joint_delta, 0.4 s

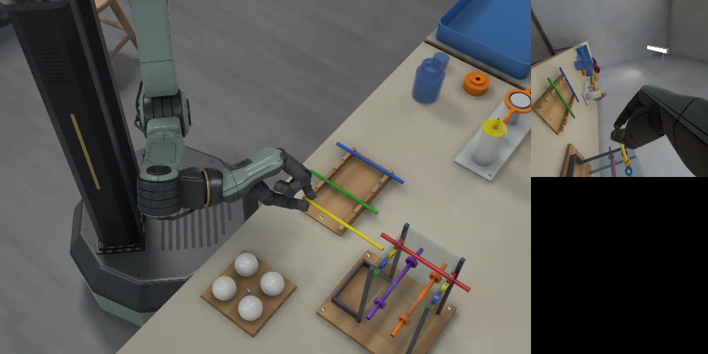R joints 88 22 101 84 -101 -97, 340 -466 935, 75 -27 -61, 62 60 50, 0, tips 19 45 149, 22 68 151, 8 53 85, -13 49 76. Torso joints 523. Base. Camera 217 -1129 1903, 5 59 -80, 100 -9 -1

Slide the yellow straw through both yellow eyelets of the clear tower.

R488515475493509492500t501504499i501496499m500500500r500500501 B500500500
